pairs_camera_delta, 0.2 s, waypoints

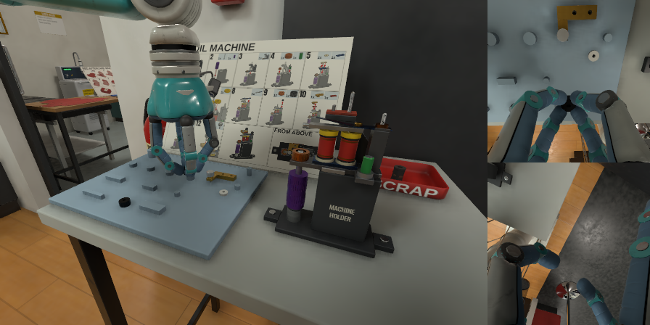R 345 -76 98, 0 91 41, 75 27 -61, 30, tips 0 -21 111, 94 0 111, 0 22 111, -93 0 111. L -84 6 333, 1 92 40, 93 -15 34, 11, tips 0 12 123, 12 0 122, 0 -12 122, -12 0 122. Base. Head 22 24. Camera 215, 0 -91 -41

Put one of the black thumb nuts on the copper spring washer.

R: position x=+0 y=+0 z=+0 grip=-1 thumb thumb_x=+0 thumb_y=+0 thumb_z=+0 index index_x=+3 index_y=+0 index_z=-3 middle middle_x=+0 middle_y=+0 middle_z=+0 ring ring_x=-3 ring_y=+0 ring_z=-3 | L: position x=+45 y=-72 z=-47 rotation rx=+0.0 ry=-36.9 rz=-15.7 grip=-11 thumb thumb_x=+0 thumb_y=-5 thumb_z=-2 index index_x=-8 index_y=+1 index_z=-4 middle middle_x=+0 middle_y=+10 middle_z=-4 ring ring_x=+8 ring_y=+1 ring_z=-4 | base forward=+0 left=+0 turn_left=+0.0 | head pan=-0.2 tilt=-0.5
